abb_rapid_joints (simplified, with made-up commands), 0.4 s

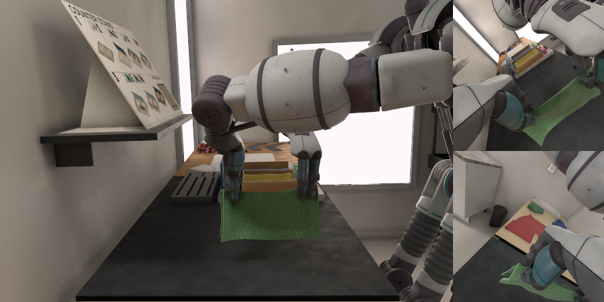R joints 84 1 -85 96 66 -59 4, 471 380 179, 0 1 -100, 0 100 1, 1, tips 22 36 153, 31 57 153, 7 57 153. L joints 80 65 -71 90 115 -72 -75, 645 375 180, 1 -1 -100, 1 100 -1, 0, tips 22 -45 154, 30 -66 156, 6 -65 155. Torso joints 526. Base. Camera 597 1208 434, 7 -98 -18, -100 -7 -4
T_ROB_R: MoveAbsJ [84.0,0.5,-85.0,95.9,66.0,-59.0,4.0], v10, fine, tool0;
T_ROB_R: g_MoveTo 0.7;
T_ROB_R: Set_thumb [22.1,35.9,152.7];
T_ROB_R: Set_index [30.7,57.1,153.1];
T_ROB_R: Set_middle [6.7,56.9,152.7];
T_ROB_L: MoveAbsJ [79.9,65.5,-71.2,90.0,115.3,-72.1,-75.1], v10, fine, tool0;
T_ROB_L: g_MoveTo 0.4;
T_ROB_L: Set_thumb [21.8,-44.8,154.4];
T_ROB_L: Set_index [30.4,-66.0,155.9];
T_ROB_L: Set_middle [5.8,-65.3,154.7];
Set_torso [526.5];
Set_base [0.0,0.0,0.0];

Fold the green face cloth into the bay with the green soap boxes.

T_ROB_R: g_MoveTo 0.0;
T_ROB_R: Set_thumb [23.0,52.2,148.3];
T_ROB_R: Set_index [29.3,48.4,149.2];
T_ROB_R: Set_middle [6.8,54.6,151.6];
T_ROB_L: g_MoveTo 0.0;
T_ROB_L: Set_thumb [23.3,-67.1,146.7];
T_ROB_L: Set_index [29.0,-48.8,149.1];
T_ROB_L: Set_middle [6.3,-59.5,152.0];
